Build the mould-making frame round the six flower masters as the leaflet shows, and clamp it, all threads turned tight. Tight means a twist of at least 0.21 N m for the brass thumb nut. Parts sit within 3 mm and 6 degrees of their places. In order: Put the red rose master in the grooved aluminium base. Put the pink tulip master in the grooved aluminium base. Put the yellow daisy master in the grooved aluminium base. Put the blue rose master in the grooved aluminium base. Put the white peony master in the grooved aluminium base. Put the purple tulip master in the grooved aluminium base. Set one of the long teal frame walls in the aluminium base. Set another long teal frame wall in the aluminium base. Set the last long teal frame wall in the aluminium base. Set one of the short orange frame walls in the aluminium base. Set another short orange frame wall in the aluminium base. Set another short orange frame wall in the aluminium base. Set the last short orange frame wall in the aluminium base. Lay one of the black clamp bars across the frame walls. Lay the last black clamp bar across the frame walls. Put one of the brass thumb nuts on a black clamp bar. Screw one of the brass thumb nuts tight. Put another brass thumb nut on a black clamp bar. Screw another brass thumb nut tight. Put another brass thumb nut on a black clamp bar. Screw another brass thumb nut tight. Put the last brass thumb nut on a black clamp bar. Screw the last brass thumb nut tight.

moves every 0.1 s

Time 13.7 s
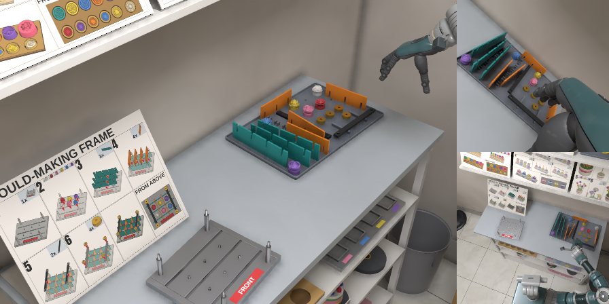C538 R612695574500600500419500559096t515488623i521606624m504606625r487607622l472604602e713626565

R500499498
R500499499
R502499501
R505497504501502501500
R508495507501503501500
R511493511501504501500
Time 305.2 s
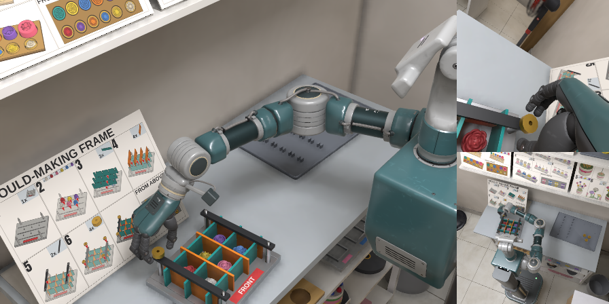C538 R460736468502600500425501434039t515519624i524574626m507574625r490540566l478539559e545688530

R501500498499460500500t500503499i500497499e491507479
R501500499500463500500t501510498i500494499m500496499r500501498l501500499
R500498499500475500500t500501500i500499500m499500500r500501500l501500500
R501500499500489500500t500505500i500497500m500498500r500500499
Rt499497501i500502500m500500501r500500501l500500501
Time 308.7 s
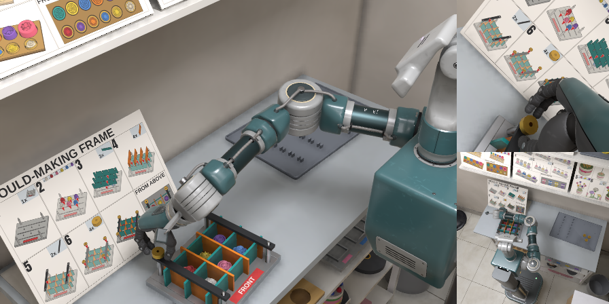C538 R460736467501600500412501547034t515522624i524571625m507571625r490540562l479539555e539676516

R502499501499457499500r500500502l500500503
R502499501499447499500r500500502
R501500501499447500500r500500502l500500502e516542530
R501500500499451501500r500500502e511535519
R501501501499455500500l501500501e505515508
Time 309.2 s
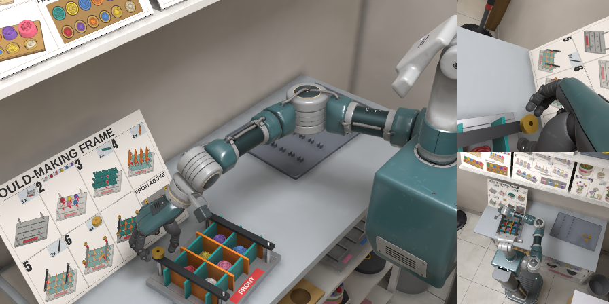C538 R461737468502600501406502466039t515520624i524574625m507574625r490540565l478539559e545687530

R500498500499457500500
R500499499499458500500
R500500499499459500500i500501500e491512481
R501500499499461500500t501507499i499498500m499497499r500500499l500500499e488501476
R501499499499468500500t500500501i500500501m500499500r499500500l500499500
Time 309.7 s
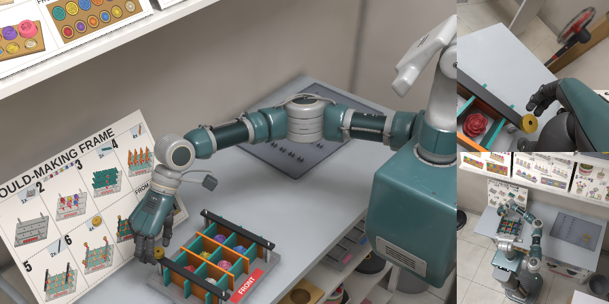C538 R461736468501600500453500412037t515521624i524574625m506573625r490540566l479539559e542690525

R501499499500482501500t500503500i500499500m500499500r499500500e492497484
Rt501514498i500493499m500493499r500501498l500500499
R502499501500499500500t500501500i500499500m500500501r501500500l500501500
R502499500t500496501i500500501m500501501
R501499499500500500500t500493501l500500501
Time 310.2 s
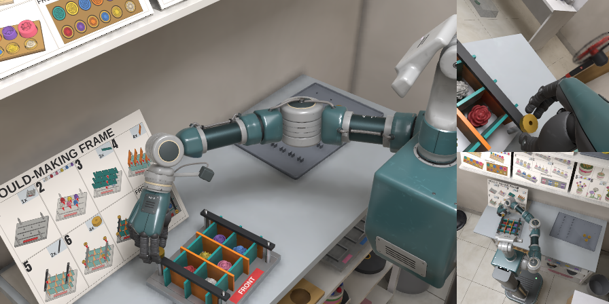C538 R461736468501600499468499405031t515525624i524571625m506571625r490540565l479539559e541689521

Rt500497500
R501500499t500502500i500497500m500498500
Rt500509500i500493500m500492500
Rt500511500m500489500
Rt500505500i500493500m500494500
